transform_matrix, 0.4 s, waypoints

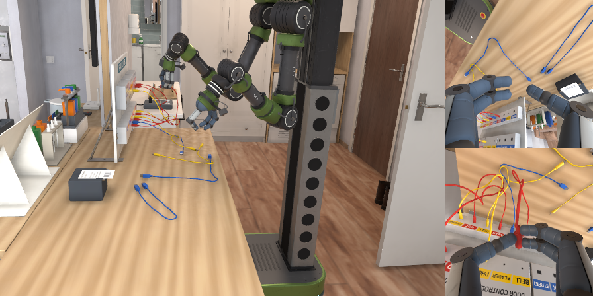R 553 -191 1081, 18 -1 -98, -37 93 -8, 5, tips 0 -12 128, 12 10 130, -12 10 131. L 422 367 1036, 22 -26 -94, 76 64 0, 21, tips 0 20 130, 12 -18 130, -12 -18 131. Base. Camera 529 1759 1429, -13 -94 -31, -99 12 5
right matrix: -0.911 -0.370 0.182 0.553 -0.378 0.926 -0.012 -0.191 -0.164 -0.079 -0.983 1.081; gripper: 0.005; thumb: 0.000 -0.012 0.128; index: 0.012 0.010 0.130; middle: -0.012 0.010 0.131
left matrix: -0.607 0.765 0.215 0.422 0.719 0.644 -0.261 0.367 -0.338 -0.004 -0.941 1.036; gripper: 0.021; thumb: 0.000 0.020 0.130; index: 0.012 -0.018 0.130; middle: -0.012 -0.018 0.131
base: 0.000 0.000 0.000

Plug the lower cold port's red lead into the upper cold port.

right matrix: -0.987 -0.124 0.098 0.620 -0.127 0.992 -0.020 -0.289 -0.095 -0.033 -0.995 1.074; gripper: 0.000; thumb: 0.000 -0.005 0.124; index: 0.012 0.003 0.126; middle: -0.012 0.004 0.127
left middle: -0.012 -0.018 0.130
